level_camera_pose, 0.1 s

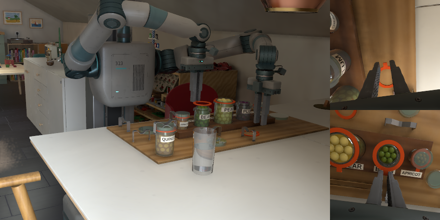R 131 293 1389, 0 100 0, -86 0 -52, 11. L 387 366 1350, 0 100 0, 55 0 -83, 24. Base. Camera 1171, 1 24 97, 100 -3 0
R533573597500600500414500448011 L597592588500600500555500417024 B500500500

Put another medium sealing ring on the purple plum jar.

R533574597500600500414500448000 L597593588500600500555500417024
